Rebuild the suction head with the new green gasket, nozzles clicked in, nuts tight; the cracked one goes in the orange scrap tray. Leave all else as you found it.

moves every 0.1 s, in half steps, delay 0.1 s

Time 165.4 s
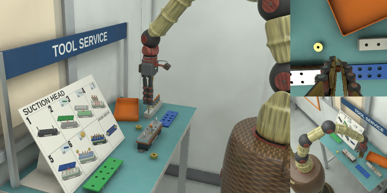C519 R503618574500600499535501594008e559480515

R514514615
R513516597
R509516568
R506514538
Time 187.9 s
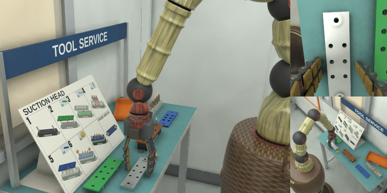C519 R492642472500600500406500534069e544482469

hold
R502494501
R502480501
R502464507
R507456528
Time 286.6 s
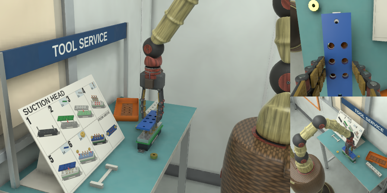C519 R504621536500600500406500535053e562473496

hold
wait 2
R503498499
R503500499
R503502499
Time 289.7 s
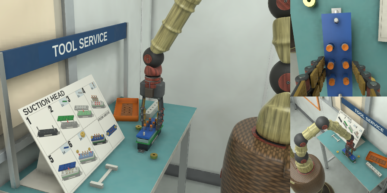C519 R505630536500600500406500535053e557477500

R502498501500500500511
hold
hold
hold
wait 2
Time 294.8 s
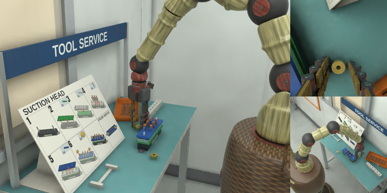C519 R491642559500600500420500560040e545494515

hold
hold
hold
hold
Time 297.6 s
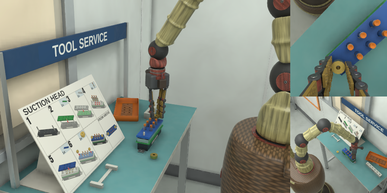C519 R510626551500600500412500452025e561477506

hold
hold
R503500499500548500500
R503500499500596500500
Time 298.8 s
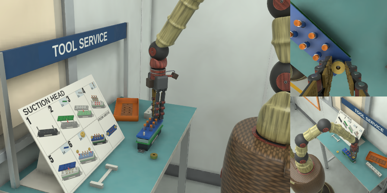C519 R510626552500600500467500594025e561477506

R503500499500622500500
R503500499500622500500
R503500499502624501500
R503500499501624498500
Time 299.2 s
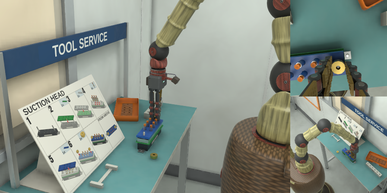C519 R511626552500600500551500586025e561477506

R501500498500622500500
R501500498500622500500
R501500498502622501500
R501500498503624499500
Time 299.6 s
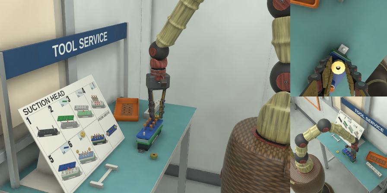C519 R511626552500600500599500516025e561477507

R501500498501624498500
R501500498500622500500
R501500498500622500500
R501500498500622500500
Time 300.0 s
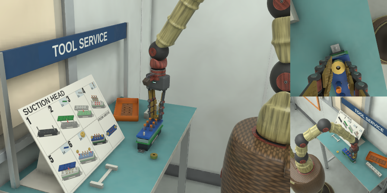C519 R511626551500600500576500435025e561477506

R501500498500624500500
R501500498500624500500
R501500498502622501500
R501500498501614498500
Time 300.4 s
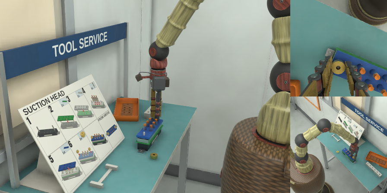C519 R510626551500600500499500400025e561477506

R501500498500576500500
hold
hold
hold
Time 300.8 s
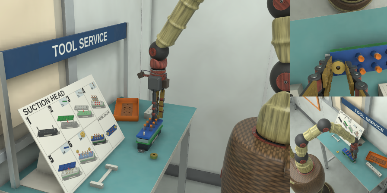C519 R510626551500600500457500410025e561477506

R501496498
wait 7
R503496499500500500510
hold
hold
hold
hold
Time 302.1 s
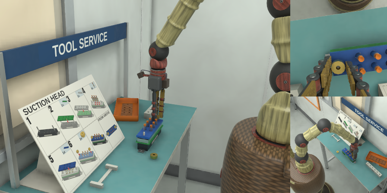C519 R510626551500600500457500410032e561477506

R501498498
R501498498500490500500
R503498499500446500500
R503498499500402500500
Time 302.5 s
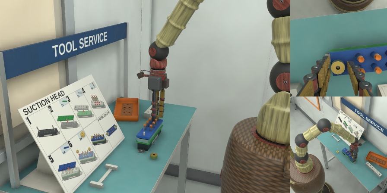C519 R510626551500600500463500407035e561477506

R503498499500380500500
R503498499500376500500
R503498499499376502500
R503498499499376502500
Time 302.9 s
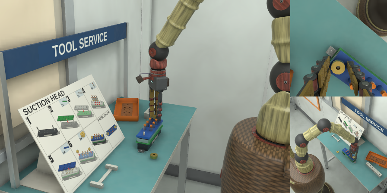C519 R510627551500600500545500411035e561477506

R502496501500376500500
R502496501500374500500
R502496501498374499500
R502496501498376499500
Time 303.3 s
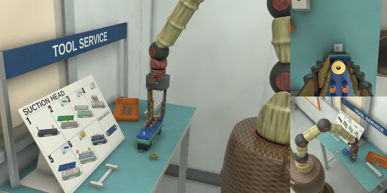C519 R511627551500600500598500479035e561477506

R502496501500376500500
R503498499499376502500
R503498499499376502500
R500496500500376500500
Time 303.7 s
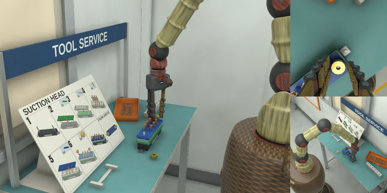C519 R511627552500600500578500563035e561477506

R500496500500376500500
R501496498500376500500
R501498498499376502500
R501496498499376502500
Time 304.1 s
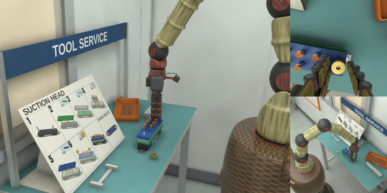C519 R510626552500600500500500600035e561477506

R503496499500376500500
R503496499500374500500
R501498498500374500500
R501498498499376502500
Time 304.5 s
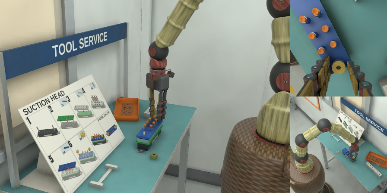C519 R510626552500600500422500562035e561477506

R501496498499376502500
R501496498500388500500
R501496498500430500500
R501496498500474500500
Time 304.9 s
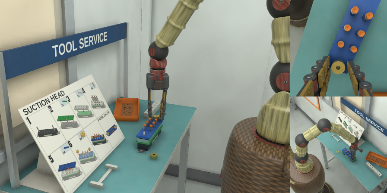C519 R510626552500600500401500485035e561477506

hold
hold
R503498499500500500486
hold
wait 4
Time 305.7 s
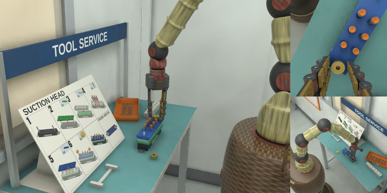C519 R510626551500600500402500480035e561477506

hold
hold
hold
hold
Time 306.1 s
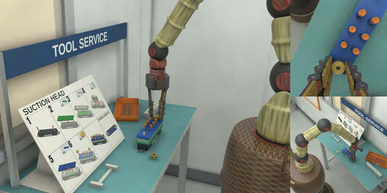C519 R510626551500600500402500480026e561477506

R501496498500512500495
R502496501500554500500
R502496501502598501500
R502496501502620501500
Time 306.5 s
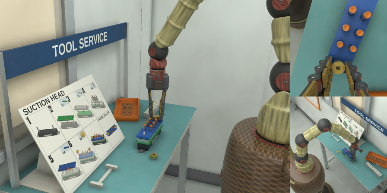C519 R510626552500600500400500505025e561477506

R502496501500624500500
R502496501500624500500
R502496501500624500500
R503496499501624498500
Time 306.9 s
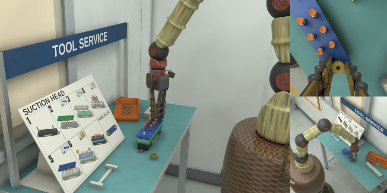C519 R510626552500600500441500581025e561477506

R503496499501626498500
R503496499500626500500
R503496499500626500500
R503496499500624500500
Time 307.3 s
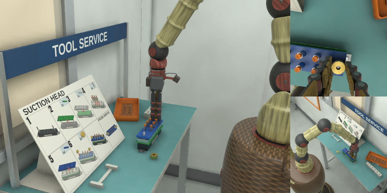C519 R510626552500600500526500596025e561477506

R503496499500624500500
R503496499502624501500
R503496497501624498500
R503496497501624498500
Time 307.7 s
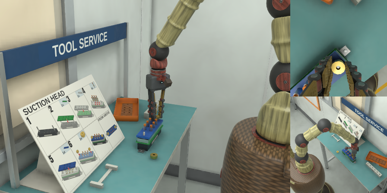C519 R511626552500600500591500540025e561477507

R501496496500626500500
R501496498502626501500
R501496498500624500500
R501496498500624500500
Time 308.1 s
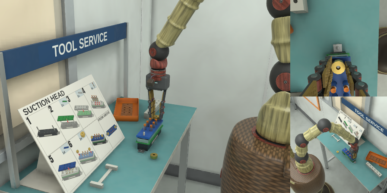C519 R511626552500600500589500454025e561477506

R501496498500624500500
R501496498501624498500
R501496498501624498500
R501498498501626498500
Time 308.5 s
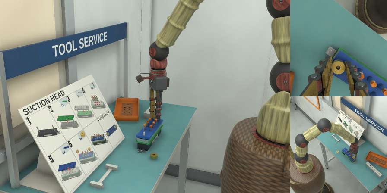C519 R510627551500600500520500402025e561477506

R501498498500614500500
R501496498500570500500
R501496498502526501500
hold
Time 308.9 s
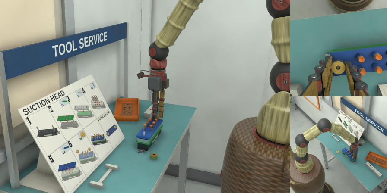C519 R510627551500600500457500410025e561477507

R501496498500500500500
hold
hold
R503496499500500500510
hold
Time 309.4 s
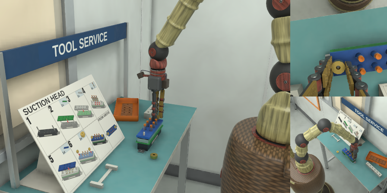C519 R510627551500600500457500410025e561477506

hold
hold
hold
R501498498
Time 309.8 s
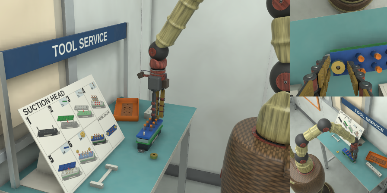C519 R510626551500600500457500410035e561477506

R501498498500488500500
R503498499500446500500
R503496499499402502500
R503496499499380502500
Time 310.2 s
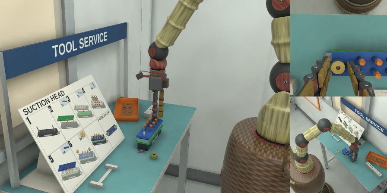C519 R510627551500600500480500402035e561477506

R503496499499376502500
R503498499500376500500
R503498499500376500500
R502498501500376500500
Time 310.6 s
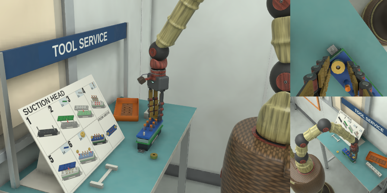C519 R510627551500600500563500423035e561477506

R502496501500376500500
R502496501500376500500
R503496499498374499500
R503498499498374499500
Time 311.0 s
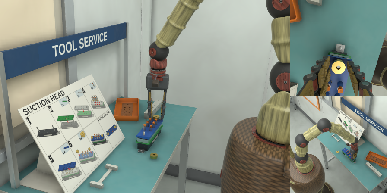C519 R511627552500600500600500501035e561477506

R502498501499376502500
R502498501499376502500
R502496501500376500500
R500496500500376500500
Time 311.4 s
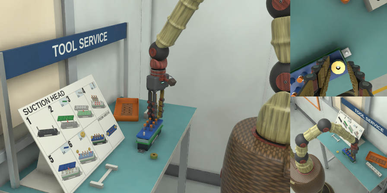C519 R511627552500600500562500579035e561477507

R500496500500376500500
R501496498499376502500
R501496498499376502500
R501498498500376500500
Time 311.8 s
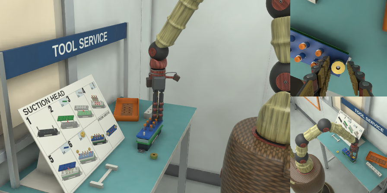C519 R510626552500600500478500597035e561477507

R501498498500376500500
R501498498500376500500
R501496498499374502500
R501496498499374502500
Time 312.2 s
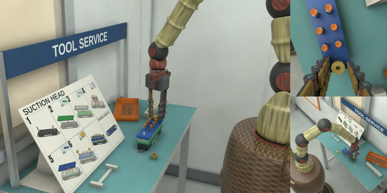C519 R510627552500600500410500544035e561477507

R503496499500386500500
R503496499500430500500
hold
hold
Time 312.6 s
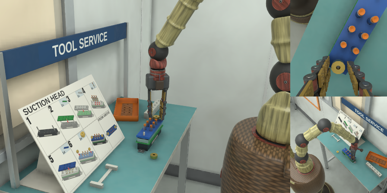C519 R510626552500600500402500480035e561477507

R503498499500500500485
hold
hold
hold
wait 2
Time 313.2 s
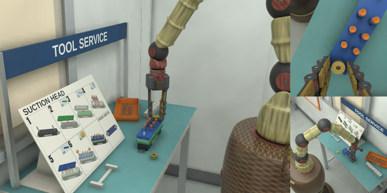C519 R510627552500600500402500480031e561477507

hold
hold
hold
R501496498500532500500
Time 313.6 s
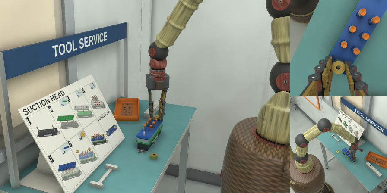C519 R510627552500600500402500480025e561477507

R501496498500580500500
R501496498502614501500
R501496498503624499500
R501496498500624500500
